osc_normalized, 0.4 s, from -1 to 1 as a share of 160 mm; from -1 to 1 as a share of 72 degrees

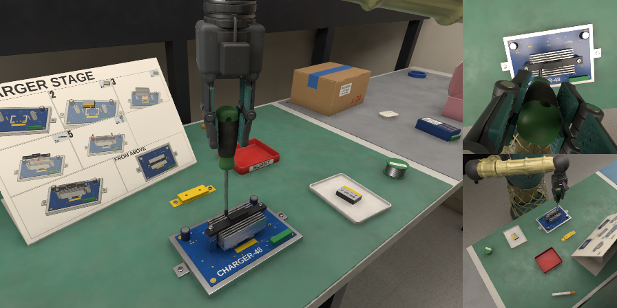R 705 14 251, 0 1 -100, -20 -98 -1, 31. Base. Camera 341 162 440, 79 -34 -51, -38 -92 3

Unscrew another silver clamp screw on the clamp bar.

[0.040, -0.188, 0.001, 0.003, 0.002, -0.657, 1.00, 0.000, 0.000, 0.000]
